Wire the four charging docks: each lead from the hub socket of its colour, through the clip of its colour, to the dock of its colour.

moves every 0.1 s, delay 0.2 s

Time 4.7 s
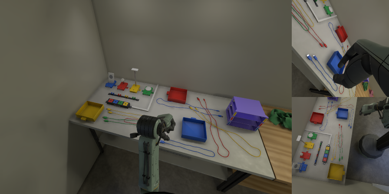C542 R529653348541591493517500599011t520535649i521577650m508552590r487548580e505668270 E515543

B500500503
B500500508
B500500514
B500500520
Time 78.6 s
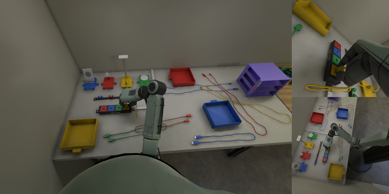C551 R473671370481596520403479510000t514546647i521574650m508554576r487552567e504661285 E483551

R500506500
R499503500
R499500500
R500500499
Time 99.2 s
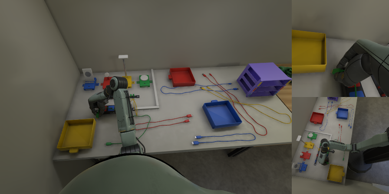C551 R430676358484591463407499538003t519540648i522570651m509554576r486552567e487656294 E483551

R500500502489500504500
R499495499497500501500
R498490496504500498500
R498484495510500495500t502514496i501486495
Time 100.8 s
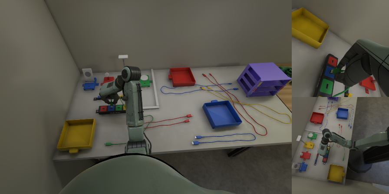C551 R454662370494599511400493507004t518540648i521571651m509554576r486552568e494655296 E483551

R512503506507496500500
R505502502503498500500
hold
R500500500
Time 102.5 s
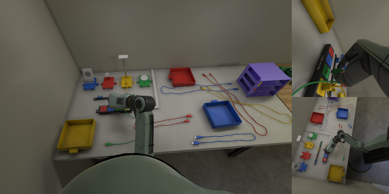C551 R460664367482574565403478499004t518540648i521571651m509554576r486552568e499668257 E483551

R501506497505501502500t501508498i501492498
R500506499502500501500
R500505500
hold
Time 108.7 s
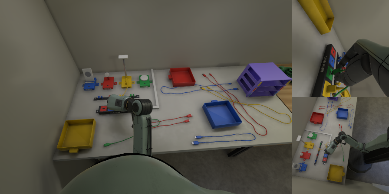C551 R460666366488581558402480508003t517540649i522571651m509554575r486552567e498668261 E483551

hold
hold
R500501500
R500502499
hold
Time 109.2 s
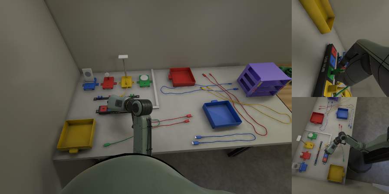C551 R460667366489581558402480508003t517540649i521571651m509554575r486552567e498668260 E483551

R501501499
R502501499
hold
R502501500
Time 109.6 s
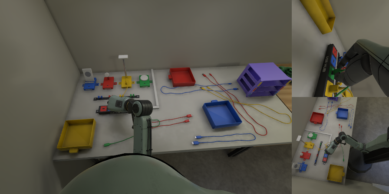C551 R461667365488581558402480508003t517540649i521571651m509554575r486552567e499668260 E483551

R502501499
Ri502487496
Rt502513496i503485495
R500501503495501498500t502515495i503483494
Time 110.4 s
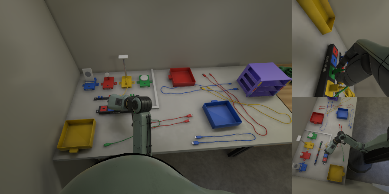C551 R461667366491587549402484509002t516541648i522571651m509554575r486552567e498667268 E483551

R498500506489499497500
R498501504493501498500
hold
R500502500500501500500
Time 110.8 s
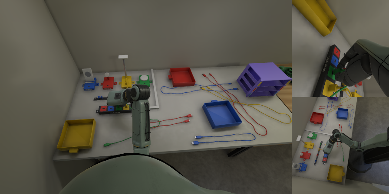C551 R460668367493593536401490507002t516541648i521571651m509554575r486552567e497664278 E483551

R500502500500501500500
hold
hold
R500502501500498500500t505522492i504475490
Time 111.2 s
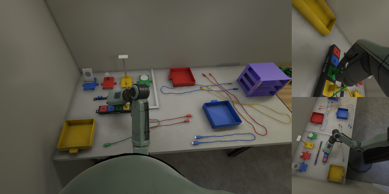C551 R460668368493593536401490508002t515541648i521571651m509554575r486552567e497664278 E483551

R500503502500497500500t506523492
R500503501500500500500i505475490
R499503500500504500500
R499504499500506500500
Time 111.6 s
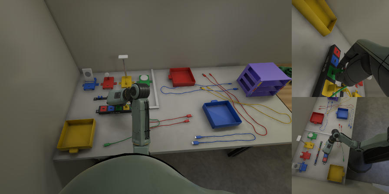C551 R460668368493593536401490506002t516542648i521571651m509554575r486552567e497663279 E483551

R500504498500507500500
hold
R501505499499500499500
R502505500499497499500
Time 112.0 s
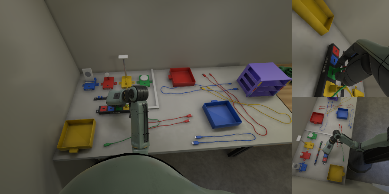C551 R460668368496593537402489515000t517543648i528570651m509554575r486552567e497664276 E483551

R502505501500494500500
R501505501500493500500
R500505501499494499500
R500505500499498499500
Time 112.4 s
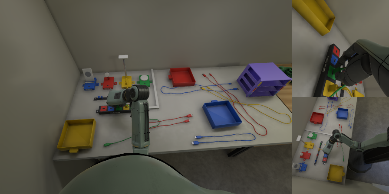C551 R460668368493593537401489508000t518543648i528571651m509554575r486552567e497664278 E483551

R499506499499502499500
R499506498499504500500
R500506498499504500500
R501506499500498499500
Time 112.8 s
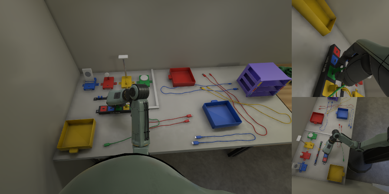C551 R460668368494593536401490510000t517543648i528571651m509554575r486552567e497664278 E483551

R502506499500493499500
R502506500499497500500
R501506501499502500500
hold
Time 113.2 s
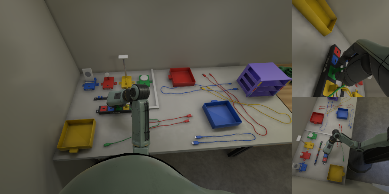C551 R460668368493593536401490507000t517544647i528571652m509554575r486552567e497664278 E483551

R500506500499501499500
hold
hold
R500505500
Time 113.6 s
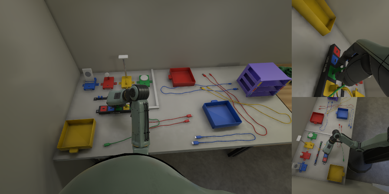C551 R460668368494593536401490510000t517544647i528571651m509554575r486552567e497664278 E483551

R500503500
R500501500
R500500500
hold
hold
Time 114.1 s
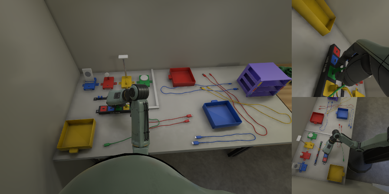C551 R460668367494593536401490510000t517543648i528571652m509554575r486552567e497664278 E483551

R501501500497499500500t506530488i499466484
R502501501494499501500t506532487i500464482
R503502502492501501500t506532486i501463481
R504502503492503501500
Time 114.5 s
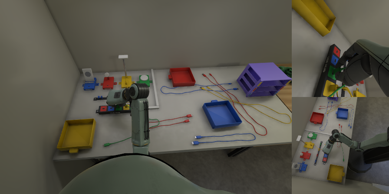C551 R460668367494595532401490510000t515543648i524571651m509554575r486552567e497663280 E483551

R503503502494504500500
R503504501497504500500
R502505501
R502506501499500499500
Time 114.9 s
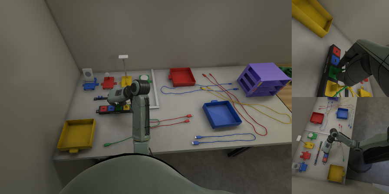C551 R461668368493597524402490515000t514543647i523571651m509554575r486552567e498662283 E483551

R502507500499501499500
R503509500499503499500
R503510500
R502510500
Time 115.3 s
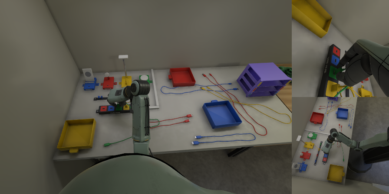C551 R461669368494597523402490517000t513544647i523571651m509554575r486552567e498662282 E483551

R502509501
R503509501
hold
hold
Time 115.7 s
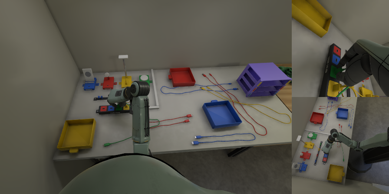C551 R460670368494597524402490518000t513544647i523571651m509554575r486552567e497662282 E483551

R501506501i506463482
R501503501499499499500t509523492i504472488m500499503r500499503
R501501501500493499500t507505498i500492496m499499507r501497508
R501499501500488500500t506493501i499505499m499497510r500498507
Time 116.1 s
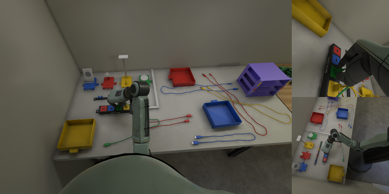C551 R460669368494597523402490517000t513543647i521571651m509554576r486552568e497662282 E483551

R501496500500491500500t506492501i499507499m499500510r500497508
R501490499t505492501i499507500m500501508r500499506
R499483496501501499500t502495501m500502506
R498477495503503497500t500499500i500501500
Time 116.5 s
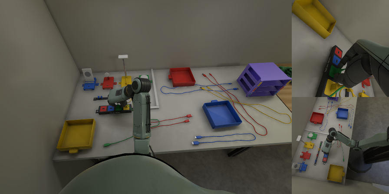C551 R460667367491597523401490505010t520535648i521577650m508552588r486548578e498661286 E483551

R498470495506505495500i500499500m500500501
R497467494509507493500m500500499
R497472494508507493500
R498479496506505495500
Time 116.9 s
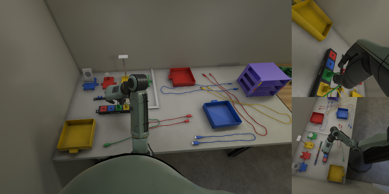C551 R460655365500595532401496512012t520534648i521578650m508553590r487548580e495660287 E483551

R499489499
hold
R500500500500500500500
hold
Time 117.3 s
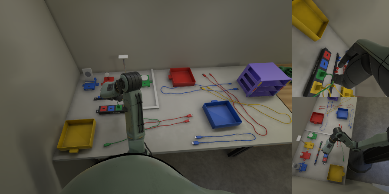C551 R460649364506593537401500516012t520534648i521578650m508553590r487548580e494659288 E483551

B499500500
B492500500
B482500500
B477500500
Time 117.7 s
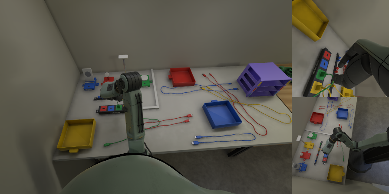C551 R460649364506593537401500517012t520534648i521578650m508553590r487548580e494659287 E483551

B482500500
hold
hold
hold
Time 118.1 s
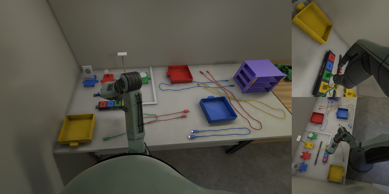C551 R460648365506593537401500516012t520534648i521578650m508553590r487548580e493660290 E483552

hold
hold
hold
hold
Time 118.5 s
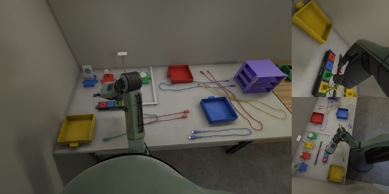C551 R460648364506593537401500517012t520534648i521578650m508553590r487548580e493659289 E483551

R510500500500504500500
R523498497501508500500
R535497495502512500500
R544499495502516500500
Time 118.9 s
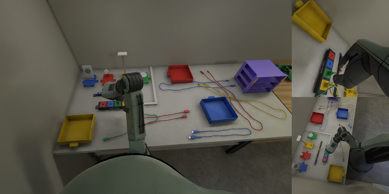C551 R465648364508593537403500522012t520534648i521578650m508553590r487548580e495660286 E483551

R547502495502517499500
R547503495502517499500
R547505494502517499500
R547506494502517498500
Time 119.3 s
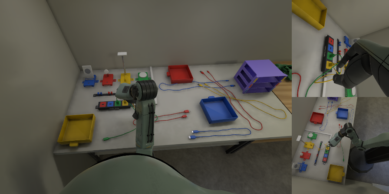C551 R485649362517591537411498546012t520534648i521578650m508553590r487548580e501663279 E483551

R546507495501517498500
R546508496501517498500
R547510496502517498500
R547511495502517498500
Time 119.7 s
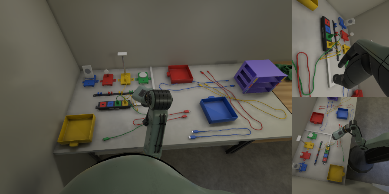C551 R507652359528590533426498567012t520534648i521578650m508553590r487548580e505666271 E483551

R546512495502516498500
R546513496501516498500
R545515496501516498500
R545516496501517497500
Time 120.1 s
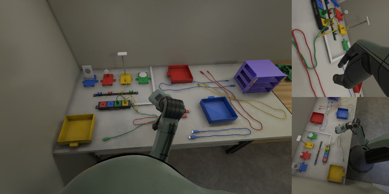C551 R528657357536589527445497583012t520534648i521578650m508553590r487548580e506667264 E483551

R545517496501517497500
R542517497501515497500
R535515498501512497500
R525512498501509498500
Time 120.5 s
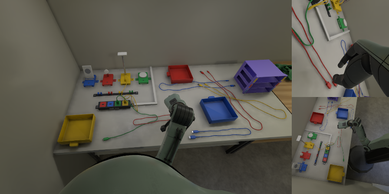C551 R548664355544588519467497594012t520534648i521578650m508553590r487548580e506668259 E483551

R512507499500505499500
R503502500
hold
hold
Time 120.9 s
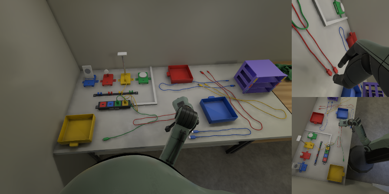C551 R555667354547587515475497597012t520534648i521578650m508553590r487548580e506668258 E483551

R499503500501500496500
R499506500503500492500
R499508501504501489500
R500510501504501486500
R499511500505500484500
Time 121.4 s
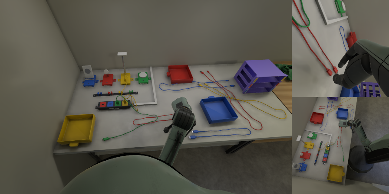C551 R555669355554582517475496597012t520534648i521578650m508553590r487548580e502669252 E483551

R499511500505500483500
R499511500505501484500
R499512501505500486500
R499515500503500491500
